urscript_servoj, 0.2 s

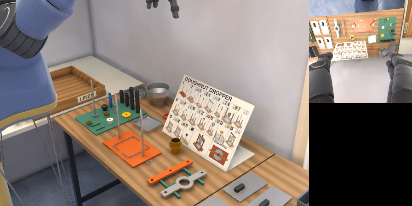R joints 138 27 -116 113 -72 37 82, 663 -91 635, 0 0 -100, 0 100 0, 152, tips 0 -92 177, 15 90 178, -15 90 178. Torso joints 887. Base. Camera -118 -1401 1036, 42 77 -48, 87 -50 -3
servoj([2.4059, 0.4757, -2.0320, 1.9708, -1.2485, 0.6501, 1.4287])
rq_move(0)
set_thumb([0.000, -0.092, 0.177])
set_index([0.015, 0.090, 0.178])
set_middle([-0.015, 0.090, 0.178])
set_torso([0.887])
set_base([0.000, 0.000, 0.0000])

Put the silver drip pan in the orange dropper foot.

servoj([2.4011, 0.4752, -2.0387, 1.9605, -1.2481, 0.6486, 1.4181])
set_base([-0.053, 0.000, 0.0791])
